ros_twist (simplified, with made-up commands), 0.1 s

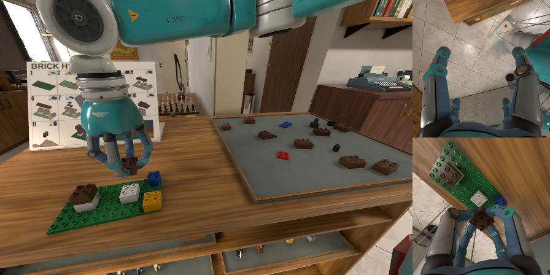R 421 -60 925, 1 1 -100, -37 -93 -1, 25, tips 0 -18 123, 19 0 122, 0 20 122, -19 0 122. L 305 327 1307, 0 0 -100, 0 -100 0, 126, tips 0 73 123, 73 0 123, 0 -73 123, -73 0 123. Base. Head -35 28. Camera 151 -52 1099, 72 -51 -46, -58 -82 0

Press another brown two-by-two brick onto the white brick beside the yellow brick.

right_twist: {linear: {x: 0.018, y: 0.024, z: -0.071}, angular: {x: 0.00, y: 0.00, z: 0.00}}
right_gripper: {position: 0.010}
right_thumb: {thumb_x: 0.000, thumb_y: 0.000, thumb_z: 0.000}
right_index: {index_x: 0.000, index_y: 0.000, index_z: 0.000}
right_middle: {middle_x: 0.000, middle_y: 0.000, middle_z: 0.000}
right_ring: {ring_x: 0.000, ring_y: 0.000, ring_z: 0.000}
left_twist: {linear: {x: 0.003, y: 0.001, z: -0.001}, angular: {x: 0.00, y: 0.00, z: 0.00}}
left_gripper: {position: 0.126}
left_thumb: {thumb_x: 0.000, thumb_y: 0.000, thumb_z: 0.000}
left_index: {index_x: 0.000, index_y: 0.000, index_z: 0.000}
left_middle: {middle_x: 0.000, middle_y: 0.000, middle_z: 0.000}
left_ring: {ring_x: 0.000, ring_y: 0.000, ring_z: 0.000}
cmd_vel: {linear: {x: 0.000, y: 0.000}, angular: {z: 0.00}}
head: {pan: 0.00, tilt: 0.00}
